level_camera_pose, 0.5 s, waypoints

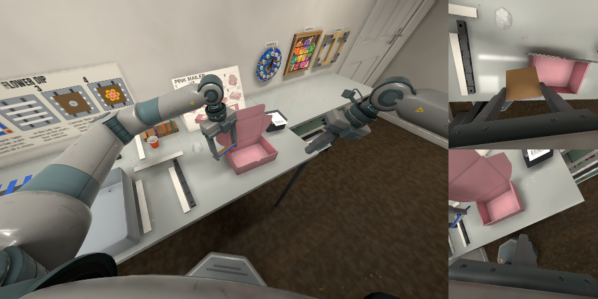R 324 426 379, -33 94 12, 94 34 -7, 0. L 6 465 411, 17 98 -4, 75 -10 65, 89. Base. Camera 1414, 0 75 67, 100 0 0
R581607345467594512594534493000 L501616353517598496575490565089 B500500500

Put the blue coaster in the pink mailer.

L533622372500600500591500542081
